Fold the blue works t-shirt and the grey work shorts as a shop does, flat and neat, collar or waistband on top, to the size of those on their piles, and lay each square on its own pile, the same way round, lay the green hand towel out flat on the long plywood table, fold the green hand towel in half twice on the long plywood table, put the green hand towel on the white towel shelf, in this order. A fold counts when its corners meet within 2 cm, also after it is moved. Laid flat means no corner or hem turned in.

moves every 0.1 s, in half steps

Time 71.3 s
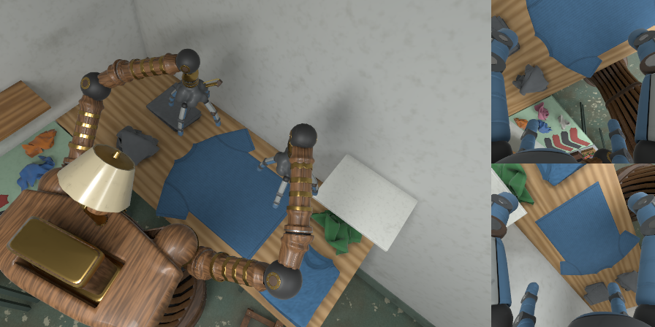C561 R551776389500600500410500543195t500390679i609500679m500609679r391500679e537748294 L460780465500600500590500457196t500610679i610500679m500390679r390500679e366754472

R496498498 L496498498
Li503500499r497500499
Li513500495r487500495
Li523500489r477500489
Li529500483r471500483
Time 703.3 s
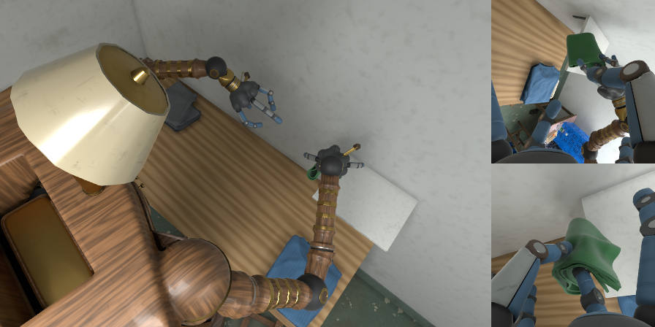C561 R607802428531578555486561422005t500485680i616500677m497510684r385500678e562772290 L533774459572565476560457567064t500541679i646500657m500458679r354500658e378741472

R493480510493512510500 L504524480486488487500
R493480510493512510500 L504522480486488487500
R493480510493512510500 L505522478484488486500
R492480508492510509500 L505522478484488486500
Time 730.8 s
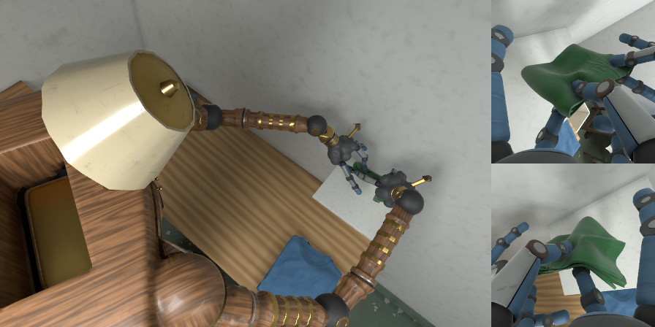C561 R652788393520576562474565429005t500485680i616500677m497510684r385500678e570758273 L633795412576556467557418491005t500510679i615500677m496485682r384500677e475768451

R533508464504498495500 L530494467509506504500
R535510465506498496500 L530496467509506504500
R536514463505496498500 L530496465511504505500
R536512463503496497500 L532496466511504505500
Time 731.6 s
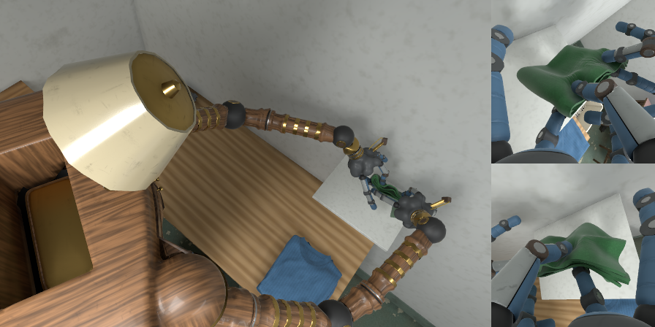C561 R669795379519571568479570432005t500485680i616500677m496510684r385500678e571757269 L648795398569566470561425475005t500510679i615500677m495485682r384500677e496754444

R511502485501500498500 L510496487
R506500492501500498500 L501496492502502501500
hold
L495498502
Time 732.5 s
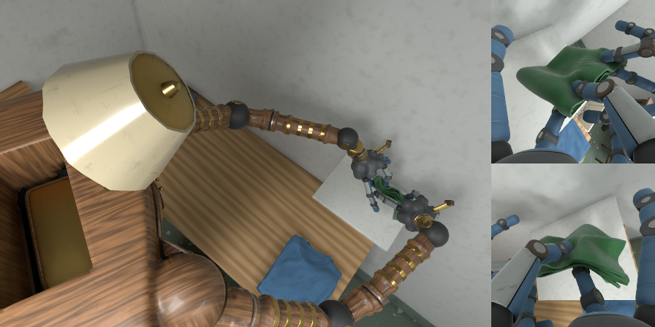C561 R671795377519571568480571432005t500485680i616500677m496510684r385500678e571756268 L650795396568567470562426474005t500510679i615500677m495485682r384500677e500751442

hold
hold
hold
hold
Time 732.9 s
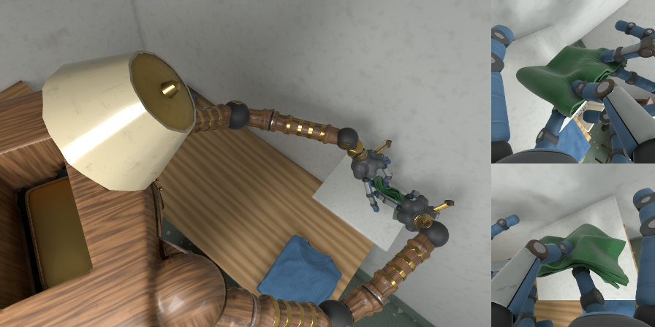C561 R671795378520571568480571432005t500485680i616500677m496510684r385500678e571756268 L650795396568567470562426474005t500510679i615500677m495485682r384500677e500751442

hold
hold
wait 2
R497496501501498498500 L495498502500498500500
R500498504 L494498504500496500500
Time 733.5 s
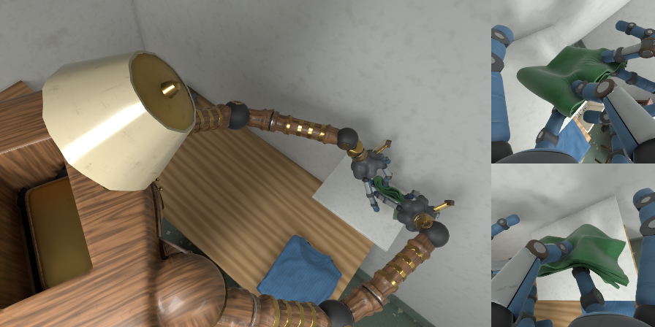C561 R671795378519570568481571432005t500485680i616500677m496510684r385500678e571756268 L650795397568567471562426474005t500510679i615500677m495485682r384500677e500751442

R502500510500494500500 L496500505500494500500
R504500515500492500500 L497502507500492500500
R506504520500488500500 L496506509500488500500
R507510523500486500500 L495510511502486501500
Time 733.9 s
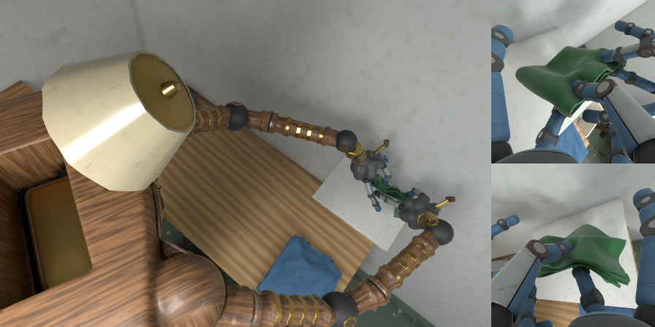C561 R673797381513570570486571431005t500485680i616500677m496510684r385500678e574752274 L651797398570567476564426479005t500510679i615500677m496485682r384500677e499753441

R507510523498486499500 L495512511502486501500
R505512519498486499500 L493514510500486500500
R500514520501488498500 L492518509500488500500
R498518519501492498500 L493520512501490498500
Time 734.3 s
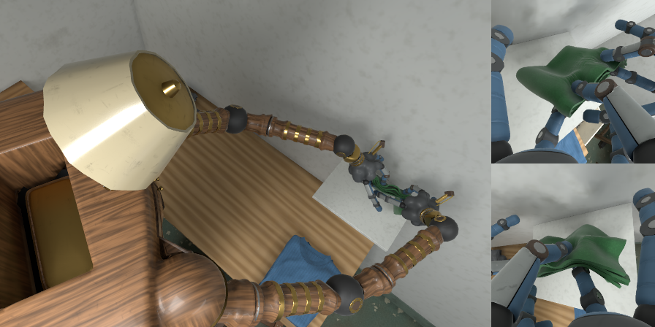C561 R674801386506570571493571430005t500485680i616500677m496510684r385500678e577745284 L651801401572567483565426485005t500510679i615500677m496485682r384500677e498755440

R497522516500494500500 L493524512501492498500
R494524513498496499500 L492526509500494500500
R490520509 L488524508
R484518502 L483518504
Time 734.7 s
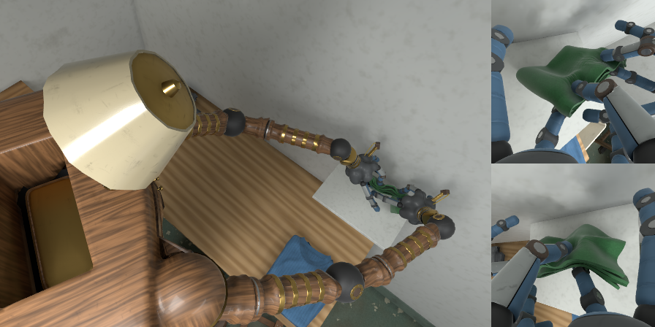C561 R674806389504571571495571429005t500485680i616500677m496510684r385500678e577742292 L650806403573567486566426488005t500510679i615500677m496485682r384500677e496759439

R476514494 L477514497500502500500
R470510485501504498500 L474512491500504500500
R466508478 L468512488500504500500
R464508478500504500500 L467510486500504500500
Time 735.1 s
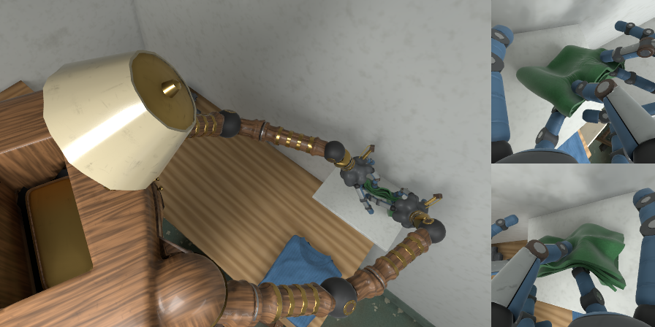C561 R669810386506571571494571430005t500485680i616500677m496510684r385500678e574751283 L645809400573566484565425486005t500510679i615500677m496485682r384500677e492763440

R467508481500504500500e482532481 L469512486502504501500
R468512484502504501500 L471514492501504503500
R468514488502504501500 L472514494499506502500
R472514490500504500500 L474514495
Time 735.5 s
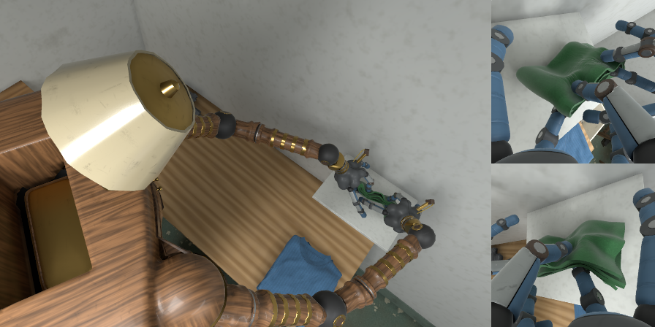C561 R662813383509570571492571430005t500485680i616500677m496510684r385500678e569760275 L639813398572567482565426484005t500510679i615500677m496485682r384500677e488766441

R471512492500506500500 L473514497500504500500
R472514490500506500500 L474516495500506500500
R470516489500504500500 L474516495500506500500
R472514490500504500500 L473514497500504500500
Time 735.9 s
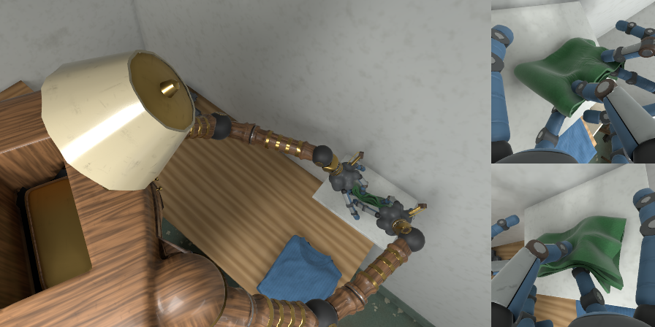C561 R657817381511570570489571430005t500485680i616500677m496510684r385500678e564767270 L634817397572567480564426482005t500510679i615500677m496485682r384500677e484769441

R475512493500504500500 L477512498500504500500
R480508496 L483510499
R486506498500502500500 L487506501499502502500
R492502499 L489504500
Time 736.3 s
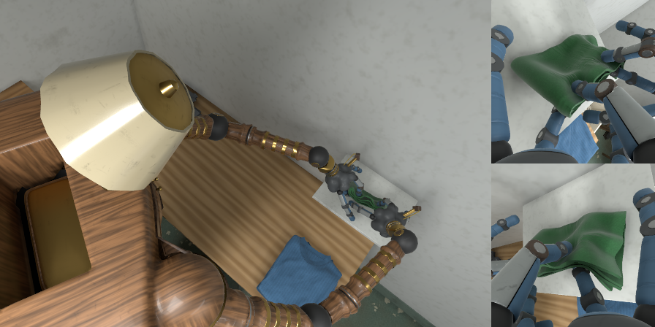C561 R654819380513570570488571431005t500485680i616500677m496510684r385500678e560771268 L631819396571567478564426481005t500510679i615500677m496485682r384500677e481771442

L493500501500502500500
R496498498
hold
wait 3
R495498498 L496498500
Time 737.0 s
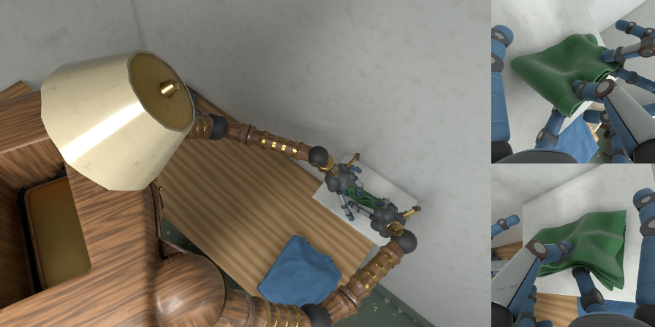C561 R654819380512570570488571431005t500485680i616500677m496510684r385500678e560771268 L631819396571567478564426480005t500510679i615500677m496485682r384500677e480771442

R492500499500502500500 L493500501
R490502498 L487502501
R486504498500502500500 L485506500500502500500
R479508497500504500500 L482510501500504500500
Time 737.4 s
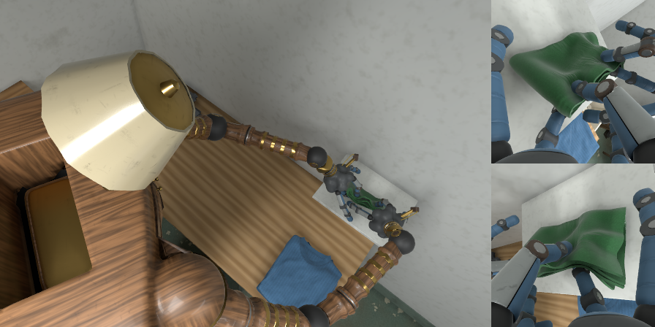C561 R652820379513570570487571431005t500485680i616500677m496510684r385500678e558773267 L630820396571567477564426480005t500510679i615500677m496485682r384500677e479772442

R477510498 L477510503
R475512498500502500500 L475512502500504500500
R477512498500504500500 L478512501
R477512498500504500500 L479512504500504500500
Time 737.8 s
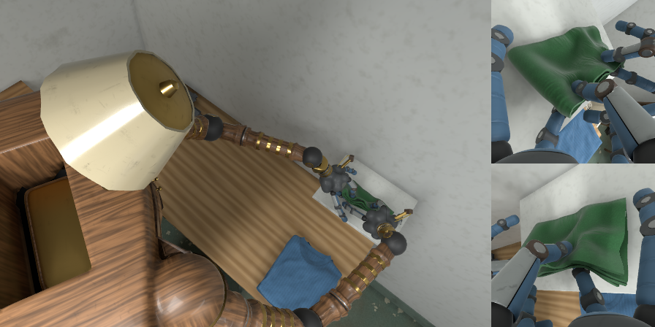C561 R648823379515570569485571431005t500485680i616500677m496510684r385500678e554777265 L626823396570567476563425479005t500510679i615500677m496485682r384500677e475774443

R476514500500504500500 L479514504
R478514501 L478514506502504501500
R478512501500502500500 L478514506
R478514501500504500500 L480514506500504500500
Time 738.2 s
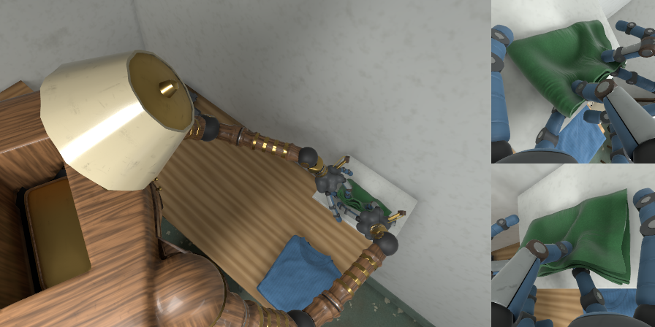C561 R643827379516570569483571432005t500485680i616500677m496510684r385500678e550781264 L622827397570567474563426476005t500510679i615500677m496485682r384500677e471776443

R478514501500504500500 L480516506
R477514503 L480514506499504502500
R479512504500504500500 L478512506
R478510506 L478510510500502500500
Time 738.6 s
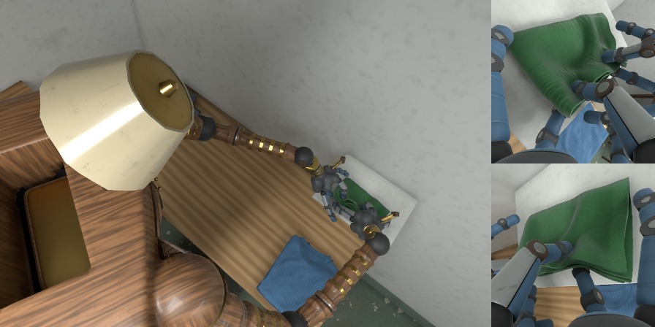C561 R639830380518570569481571432005t500485680i616500677m496510684r385500678e545784264 L618830398569567472562426475005t500510679i615500677m496485682r384500677e468777444

R477508507500502500500 L476510509500504500500
R480506506 L479506508e494494513
R482504505500502500500 L483504508
R488502503 L489502506
